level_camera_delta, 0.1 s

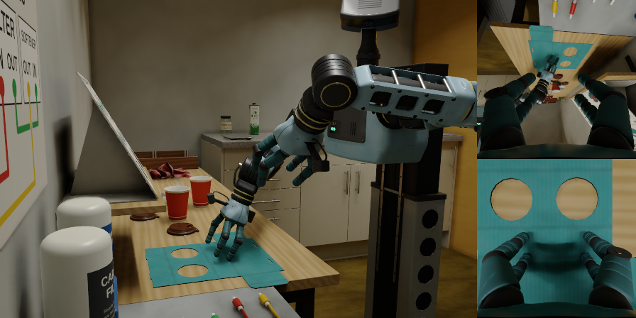R -49 391 1030, -41 90 -12, -30 0 95, 80, tips 19 -48 131, 19 48 132, -19 47 131, -19 -49 131. L 76 140 761, -32 75 57, -91 -7 -42, 61, tips 19 39 131, 19 -38 131, -19 -38 131, -19 38 131. Base. Camera 415, 0 15 99, 100 -1 0

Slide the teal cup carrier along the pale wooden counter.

R503504505500500499501t500500500i500500500m500501500r500502501 L500500500500500500499t500500500i500500500m500500500r500500500 B500500500
